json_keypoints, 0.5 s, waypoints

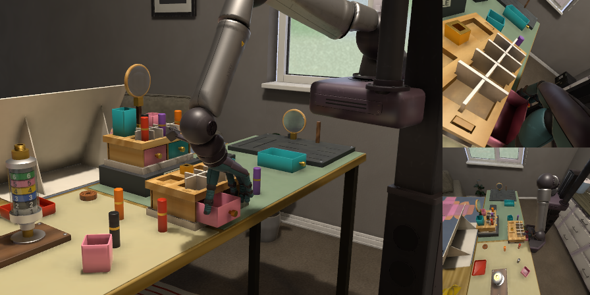R 215 374 47, 2 1 -100, 19 -98 0, 96, tips 15 -12 123, 21 106 124, 4 106 126, -13 107 121, -27 102 104. Base. Camera -599 1088 452, 73 -64 -24, -65 -76 1
{"arm": {"points": [212.7, 373.5, 167.4, 204.6, 431.4, 47.6, 226.2, 317.5, 47.2], "thumb": [14.6, -12.1, 123.0], "index": [20.8, 105.9, 124.1], "middle": [3.9, 106.2, 125.6], "ring": [-12.8, 107.1, 121.4], "little": [-27.4, 101.5, 103.7]}, "base": [0.0, 0.0, 0.000]}

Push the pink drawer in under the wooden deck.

{"arm": {"points": [148.4, 410.3, 156.1, 137.0, 467.8, 36.4, 160.3, 354.2, 35.8], "thumb": [14.7, -12.3, 123.1], "index": [20.7, 105.8, 123.8], "middle": [4.4, 106.7, 125.6], "ring": [-12.7, 107.1, 121.4], "little": [-27.9, 103.9, 102.5]}, "base": [0.0, -0.1, 0.000]}
